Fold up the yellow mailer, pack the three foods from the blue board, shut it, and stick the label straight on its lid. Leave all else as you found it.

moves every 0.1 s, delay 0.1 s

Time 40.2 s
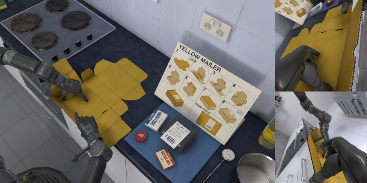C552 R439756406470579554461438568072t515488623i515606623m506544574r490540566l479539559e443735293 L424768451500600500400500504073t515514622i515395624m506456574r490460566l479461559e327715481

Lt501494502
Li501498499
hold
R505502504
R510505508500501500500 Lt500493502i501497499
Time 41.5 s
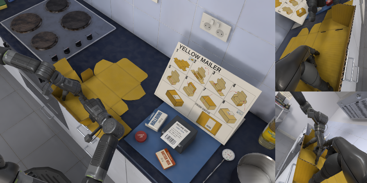C552 R444749423462579549451438562074t516485622i515606623m506544574r490540566l479539559e450740317 L424768451500600500400500504073t515513623i515394624m506456574r490460566l479461559e327715481

R466504520500490500500t499504501 Li501499500
R467508512500491500500 Lt501492502
R470511504500493500500t499504501
R474512499500495500500t500503501
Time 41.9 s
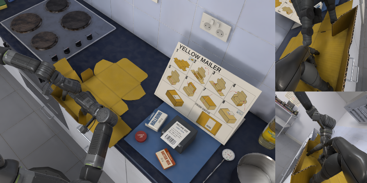C552 R431750431455579542443438554072t514488623i515606623m506544574r490540566l479539559e450742328 L424768451500600500400500504073t515512623i515393623m506456574r490460566l479461559e327715481

R483508498500497500500t501502501
R494503499t501508502i500492502 Lt500493501
R512494500500501500500t501512502i500486502 Lt500495501
R528487498500503500500t501514500i500483498 Li501501501
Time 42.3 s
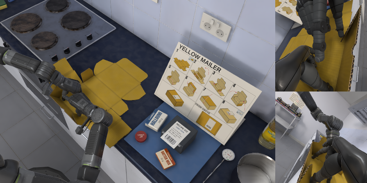C552 R425753431454579541440439552065t514492624i515602625m506544574r490540566l479539559e449744328 L424768451500600500400500504073t515512623i515393623m506456574r490460566l479461559e327715481

R538483490500505500500t501510497i500488494 Lt500496501
R539483481500505500500t501508492i500489486
R536486475500504500500t501510486i501490485 Li500501501
R534489476t501510485i500496492e506487483
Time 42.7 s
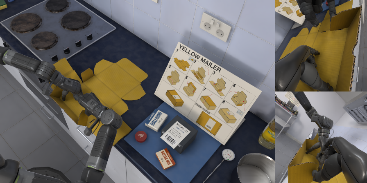C552 R439747426456579543444439555041t515507620i515582615m506544574r490540566l479539559e451740325 L424768451500600500400500504073t515513623i516394624m506456574r490460566l479461559e327715481

R536495489499502499500t500505491i501497495e508487498
R540499505497503498500t499501498i500500499
R541503517495505496500t500505500i501495498m500500498r500500499l500500499 Li501502501
R541505520493506495500t500501500i500501500m501500500r500501500l501500500
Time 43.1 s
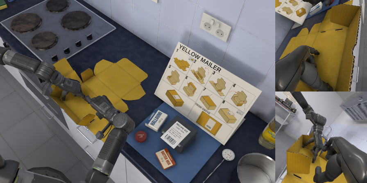C552 R454745423459580543445441558031t515514609i516578608m506544574r490540566l479539559e454736324 L424768451500600500400500504073t515513622i515393623m506456574r490460566l479461559e327715481

R540509520492507494500t501506497i501495498m500500499r500500499l501500499 Li501503501
R539514519492508494500t501500498i500501500m500500501r500500501l500500501
R536522517493508493500t500500498
R534529515493508493500 Lt500495501
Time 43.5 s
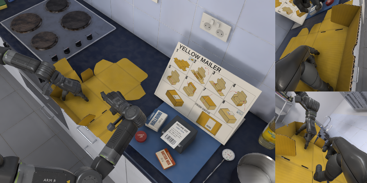C552 R469750430469587538447451569026t516518607i516575607m506544574r490540566l479539559e456732335 L424768451500600500400500504073t515513622i515394623m506456574r490460566l479461559e327715481

R532534514493508494500 Li501503501
R529534512493507494500
R520524508495505495500 Li501504501
hold
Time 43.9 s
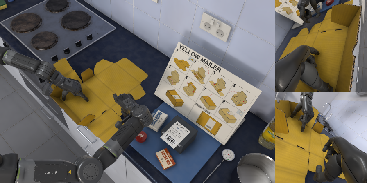C552 R482763435479592533450461578028t516517606i516577608m506544574r490540566l478539560e456729345 L424768451500600500400500504073t515513622i515393623m506456574r490460566l479461559e327715481

R501501500500501499500 Li501506502
R499499500 Lt499495501i500508503
Li500510503
Li500511503
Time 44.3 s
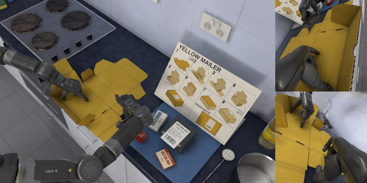C552 R483764435480593532451462579028t516517606i516577608m506544574r490540566l478539560e456729347 L424768451500600500400500504073t515513622i515394623m506456574r490460566l479461559e327715481

Li501512503
Li501512503
R499500500 L497507500501500501500i501513503
R499504501 L496506500504500498500i501513503
R499508502 L496506499507500495500
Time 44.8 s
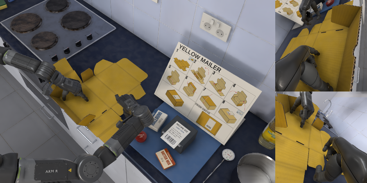C552 R483764435480593532451462578028t516517606i516577608m506544574r490540566l478539560e456729347 L425768451501600501400501505071t515512623i515396624m506456574r490460566l479461559e327715481

R498510502 L495506499509500493500
R497510504 L495507499509500492500
R490507510 L496507500506500493500
R484502516e498502504 L496508501502500497500
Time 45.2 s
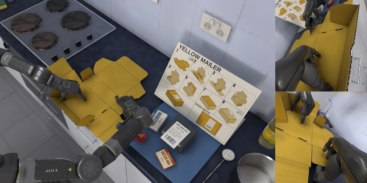C552 R483768436480593532451462578028t516517606i516577608m506544574r490540566l478539560e455730348 L425767451508599510400507505067t515512623i516404626m506456574r490460566l479461559e325716481

R484498516497500498500 L498509502497500502500
R489494512495500497500t501500500 L499510503493500505500
R490483511 L499510504491500507500
R486472514 L499510503491500507500
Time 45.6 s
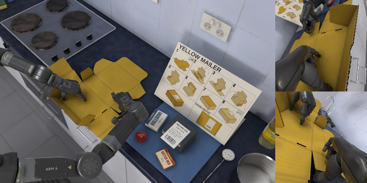C552 R478768441483594528450467580028t516517607i516577608m506544574r490540566l478539560e455730350 L425767451505600507400505504067t514512622i515404626m506456574r490460566l479461559e326716481

R479471521 L498509502494500505500t501496501
R474478526
R472490528
R474500527 Li501504501
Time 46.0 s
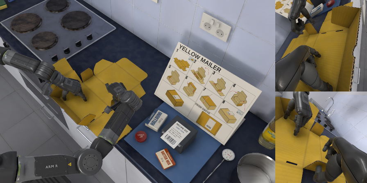C552 R472759448483594528450467580029t516516607i516577608m506544574r490540566l478539560e455728352 L425767451502600500400502504064t515509623i515405626m506456574r490460566l479461559e327715481

R477510524t501501500
R481517520
R485520514 Li501503501
R489520510 Lt501499500
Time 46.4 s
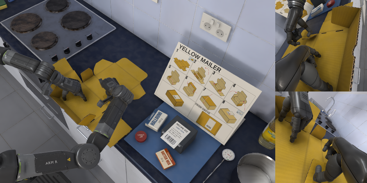C552 R462763458483594528450467580028t517517607i516577608m506544574r490540566l478539560e452730358 L425767451502600500400502504064t515509623i516405626m506456574r490460566l479461559e326715481

R495513505t500501500
R499503501e501499499 Lt501499500i501502500
R507484492t499500500
R516470484 Li500501500
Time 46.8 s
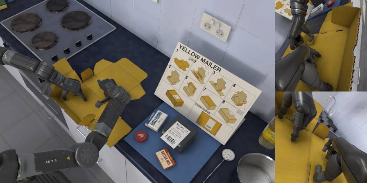C552 R460766460483595528450467580027t517518607i516577608m506544574r490540566l478539560e450732360 L425767451502600500400502504064t516509623i516404626m506456574r490460566l479461559e326715481

R526468473 Lt501499500
R531476465
R523476459
R511472455 Lt501499500
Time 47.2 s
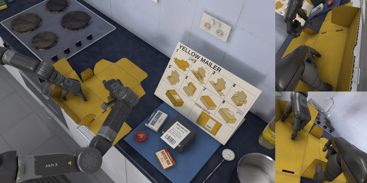C552 R470756449483594528450467580028t516518607i516577608m506544574r490540566l478539560e455728353 L425767451502600500400502505064t515509623i516404626m506456574r490460566l479461559e326715481

R502476450
R500487445e507497444 Li500501500
R500497443501502501500
R500503442503504502500
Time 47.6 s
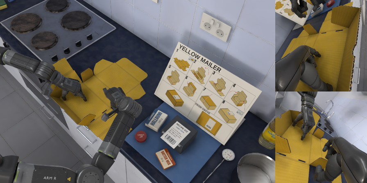C552 R471748430484594528450467580028t516517607i516577608m506544574r490540566l478539560e459726336 L425767451502600500400502505064t515509623i516404626m506456574r490460566l479461559e326715481

R497509443504506503500
R493512445504506503500
R488517448504506503500
R483521451504506502500
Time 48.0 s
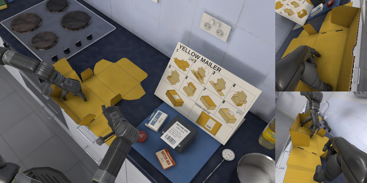C552 R469752408483592535457462582028t516517607i516577608m506544574r490540566l478539560e456726310 L425767451502600500400502505064t515509623i515404626m506456574r490460566l479461559e326715481

R481526454504506502500e480476442 Lt502499500
R481531459504506502500e482473453 Li500502501
R488541473504506503500e485490472
R495546487503506503500
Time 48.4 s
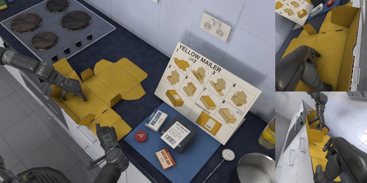C552 R462762391485590542465456583028t516517607i516577608m506544574r490540566l478539560e448718287 L425767451502600500400502505064t515509622i515404626m506456574r490460566l479461559e326715481

R501535497 Lt503500500i501502500
R501516500 Li501501500
R500503501500500500500
R499500501 Li501500500
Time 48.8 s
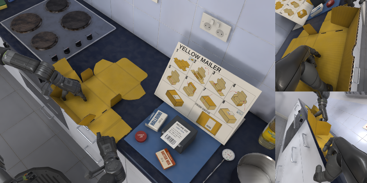C552 R462773389484588544470453583028t516517607i516577608m506544574r490540566l478539560e444722284 L425767451502600500400502505064t516509622i515404626m506456574r490460566l479461559e326715481

Lt503499500i501500500
hold
hold
R506500508499495500500
R511501516499491500500
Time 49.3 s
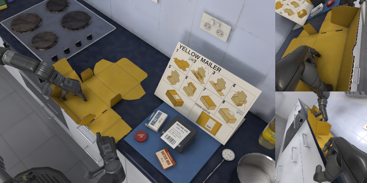C552 R462773389484588545470453583028t516517607i516577608m506544574r490540566l478539560e444722284 L425767451502600501400502504064t516509622i515404626m506456574r490460566l479461559e326715481

R516502521499488499500
R514502520497488499500 Li501501501
R509498515492492497500 Li501501501
R503495509487496494500
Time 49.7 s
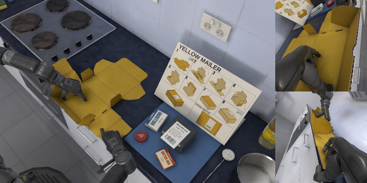C552 R467773396479589540457455578028t516517607i516577608m506544574r490540566l478539560e448730296 L425767451502600500400502504064t517509622i515404626m506456574r490460566l479461559e326715481

R500495504483499490500
R499496503482500489500 Li501499499
R499497504482500489500 Li501498499
R498497504482500489500 Li501498499
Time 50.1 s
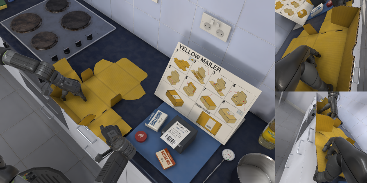C552 R468772397489598519452479585028t516517607i516577607m506544574r490540566l478539560e452727301 L425767451502600501400502504064t517509622i516404626m506456574r490460566l479461559e326715481

R498498505481501489500 Li501498500
R498498505481501489500
R498498505481502489500 Li501499500
R497498506480502489500i499502502
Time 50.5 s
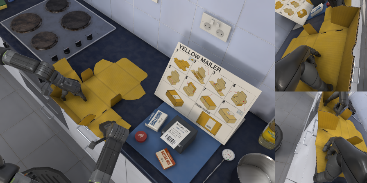C552 R468771397503600495451506587028t516516607i517575606m506544574r490540566l478539560e456724307 L424767451502600501400502504064t517508622i515403626m506456574r490460566l479461559e326715481

R497499506480502489500t500501499
R496496507482502490500i499503503
R495483507493500496500
R493467509505498504500i498504504
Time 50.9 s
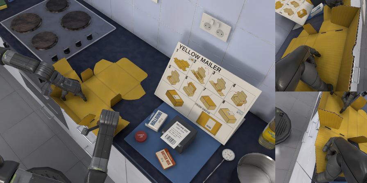C552 R467769397515595474456530585028t516516607i517575606m506544574r490540566l478539560e459723316 L424767451502600501400502504064t517508622i515403626m506456574r490460566l479461559e327715481

R489455515514497509500t499502499i500501501
R484451521518498511500i500499499e502492498 Li501499500
R479453528519499511500e502495503 Li501500500
R476457533518499511500t499501499
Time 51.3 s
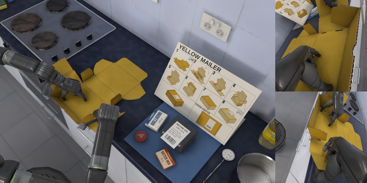C552 R463755402508599487452515586029t516517607i516578609m506544574r490540566l478539560e460720317 L425767451502600500400502504064t517509622i516403626m506456574r490460566l479461559e326715481

R473464537518499511500
R473471539518500511500
R472479539519500511500 Li501501501
R472485539519500511500t499499500
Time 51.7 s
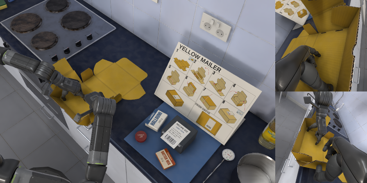C552 R452739418493599514452484586027t516518606i516577608m506544574r490540566l478539560e460721321 L425767451502600500400502504064t518509622i516403626m506456574r490460566l479461559e326715481

R473492537518500510500
R479495531517500509500t500499500 Li501501500
R499488510508501505500 Li501500500
R519476491499502500500
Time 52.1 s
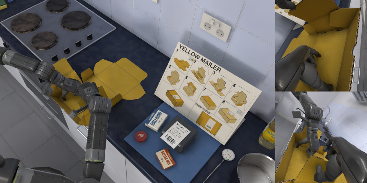C552 R442735432480591536455459579028t515517606i516577608m506544574r490540566l478539560e457729326 L425767451502600500400502504064t518509622i516404626m506456574r490460566l479461559e326715481

R523467489490504495500
R513469497487504493500 L498506500i500499500
R500483501489500494500t501499500 L498489500
R494497497494496496500 L498468500e504478504
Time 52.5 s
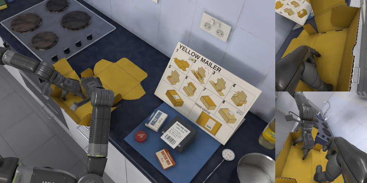C552 R449725429487596526457471585028t515517606i516577608m506544574r490540566l478539560e460722329 L424767451501600500400501504064t518508622i515403626m506456574r490460566l479461559e326715481

R490507492497493498500 L500449500t498503501i500499499
R489507489498493499500 L498443497t497504501i500494498
R488507489498492499500e500500495 L492445492i499492498
R488507490498492499500 L485451486501501501500
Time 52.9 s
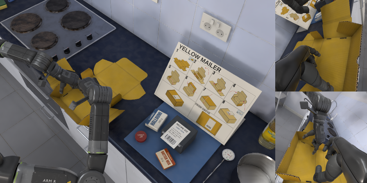C552 R446727426488597520449476583029t516517607i516577608m506544574r490540566l478539560e461721330 L424750451500600501400500504070t516512623i516399625m506456574r490460566l479461559e328706483

R489508491498492498500 L475464477503501501500t499500500
R489508492498493499500 L467477468505502502500
R493505494 L462485462506503502500e496484502
R496501497500498500500 L461488460506503502500e500483500
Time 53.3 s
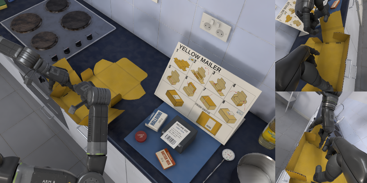C552 R443730423487598517441479578029t516517607i516577608m506544574r490540566l478539560e461721329 L415737442498600505400498506072t515512623i515395624m506456574r490460566l479461559e326698484

L461488461506503502500e502481499
L461488461506502502500
L461488461506503503500
L463490462506503502500
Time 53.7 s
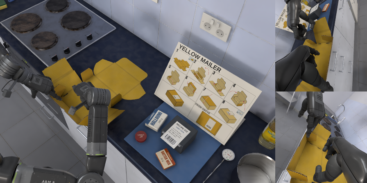C552 R442730422487598517440479577029t516517607i516577608m506544574r490540566l478539560e461721328 L400733427497599513400495509072t515512623i515395624m506456574r490460566l479461559e326691484

L475493475504502502500
L488496488
hold
hold
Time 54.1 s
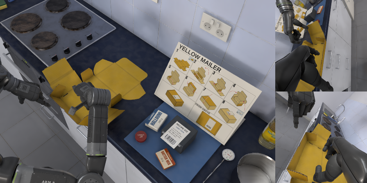C552 R442730422487598517440479577029t516517607i516577608m506544574r490540566l478539560e461721328 L392730419495598518401493511072t515512623i515395624m506456574r490460566l479461559e331687482

L499500501500500500500
hold
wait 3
R497499499 L497498499
hold
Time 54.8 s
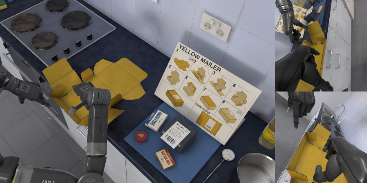C552 R442730422487598517440479577029t516517607i516577608m506544574r490540566l478539560e461721328 L392731419495598518401493511072t515512623i515395624m506456574r490460566l479461559e331687482

R497499499
hold
hold
hold
B504499500
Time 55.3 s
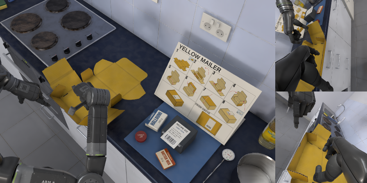C552 R442730422487598517440479577029t516517607i516577608m506544574r490540566l478539560e461721328 L392730419495598518401493511072t515512623i515395624m506456574r490460566l479461559e331687482

B514496501
B528492502
B541489503
B548487503
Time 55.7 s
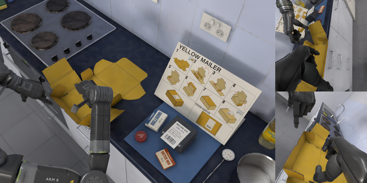C552 R447730425488598517440479577029t516517607i516577608m506544574r490540566l478539560e465721331 L397730422496598519401494510072t515512623i515395624m506456574r490460566l479461559e335687485

B550487503
L499500500 B546488502
B536490501
B522494501
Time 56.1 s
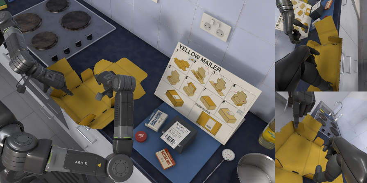C552 R466731439487598516439479577029t516517607i516577608m506544574r490540566l478539560e483721344 L416731436494598518401492510072t515512623i515395624m506456574r490460566l479461559e352687496

hold
hold
hold
hold
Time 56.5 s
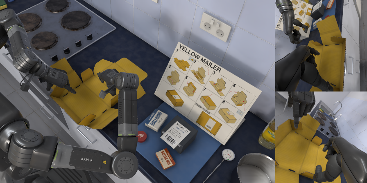C552 R467730440487598517439479576029t516517607i516577608m506544574r490540566l478539560e488721346 L417730436495598518401493510072t515512623i515395624m506456574r490460566l479461559e356686499

hold
hold
hold
hold
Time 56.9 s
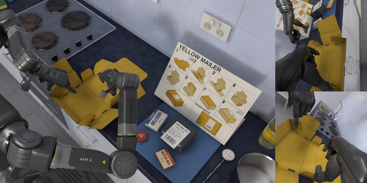C552 R468731441487598517439479576029t516517607i516577608m506544574r490540566l478539560e488721347 L418731437495598518401493510072t515512623i515395624m506456574r490460566l479461559e356687499

hold
Rt500500501i500500501
Rt501497506i500505508m500500507r500499502
Rt501489514i501515516m499505527r500498518l501498510
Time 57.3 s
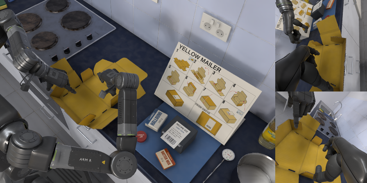C552 R468730441487598517439479576029t516517607i516577609m506544574r490540567l478539560e488721347 L417730437495598518401493510072t515512623i515395624m506456574r490460566l479461559e356687499

Rt500479516i502524515m498531546r497519546l500505533
Rt496475510i504519508m499554542r496556552l496534547
Rt500483503i504510501m500556524r497562536l491562533
Rt499492499i502503499m499535505r500548510l493559510
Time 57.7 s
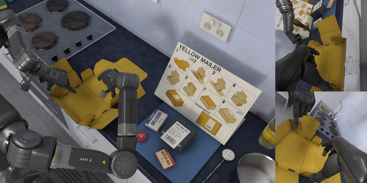C552 R468731441487598517439479576084t515493624i519603625m505581624r487572620l476555603e488721347 L418730437495598518401493510072t515512623i515395624m506456574r490460566l479461559e356687499

R499499500t500497499i502502499m499516499r501521498
Rr501509498l501512495
Rl501504498
Ri500504499 Li501500500m500500504r500500501
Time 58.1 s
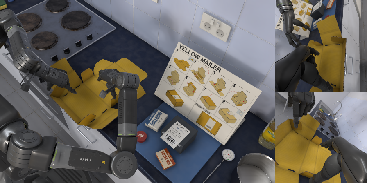C552 R468731441487598517439479576096t515488623i521602625m504606625r487605622l472602604e488721347 L418730437495598518401493510072t515512623i515395624m506456574r490460566l479461559e356687499

Li503500500m499497520r500502512l501502505
Li505499500m498475542r498488540l501500526
Li505499500m498452544r495456553l497477546
Lm499442529r496433540l491443540
